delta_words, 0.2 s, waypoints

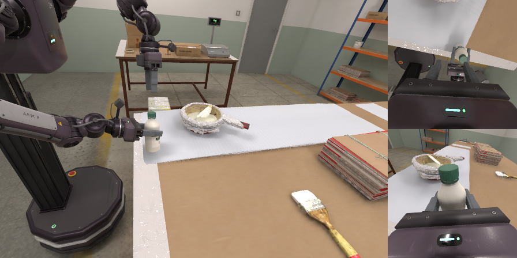R -106 407 570, 88 27 39, 45 -22 -87, 55. L -133 269 643, 5 97 -25, 47 -24 -85, 55. Camera 1311, 5 56 83, 100 -9 0

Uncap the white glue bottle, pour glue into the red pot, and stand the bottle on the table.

R left 8 down 1 away 34 tipnear 2 ccw 5 close 7 L left 3 down 21 near 7 tipaway 0
